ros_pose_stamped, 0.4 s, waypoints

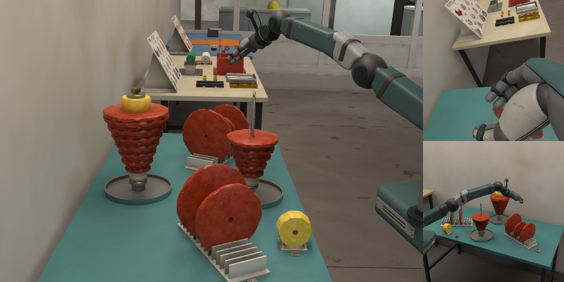R 742 470 388, 15 78 -61, 91 -34 -22, 36, tips 15 21 124, 21 72 125, 4 72 126. Base. Camera -987 856 665, 93 -18 -31, -18 -98 2
pose: {position: {x: 0.7424, y: 0.4696, z: 0.3880}, orientation: {x: -0.764, y: -0.469, z: -0.297, w: 0.328}}
gripper: {position: 0.0355}
thumb: {thumb_x: 0.0145, thumb_y: 0.0213, thumb_z: 0.1244}
index: {index_x: 0.0214, index_y: 0.0718, index_z: 0.1255}
middle: {middle_x: 0.0042, middle_y: 0.0718, middle_z: 0.1256}
base: {forward: 0.0000, left: 0.0000, turn_left: 0.000}

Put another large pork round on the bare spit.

pose: {position: {x: 0.7537, y: 0.4781, z: 0.2380}, orientation: {x: -0.764, y: -0.469, z: -0.297, w: 0.328}}
gripper: {position: 0.0358}
thumb: {thumb_x: 0.0147, thumb_y: 0.0210, thumb_z: 0.1244}
index: {index_x: 0.0213, index_y: 0.0719, index_z: 0.1254}
middle: {middle_x: 0.0042, middle_y: 0.0719, middle_z: 0.1256}
base: {forward: 0.0001, left: 0.0000, turn_left: 0.000}
